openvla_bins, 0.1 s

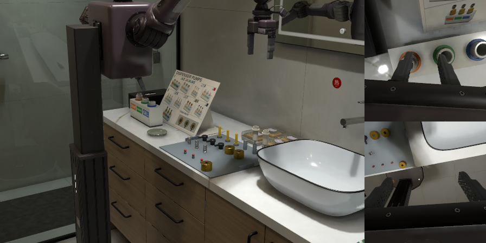R 282 -247 1658, 0 96 29, 44 26 -86, 110. L -220 -188 2556, 33 87 36, 26 28 -92, 42. Base. Camera 746, 0 -96 -29

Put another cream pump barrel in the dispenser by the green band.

128 128 128 128 128 128 255 141 131 114 129 130 128 97 128 128 128
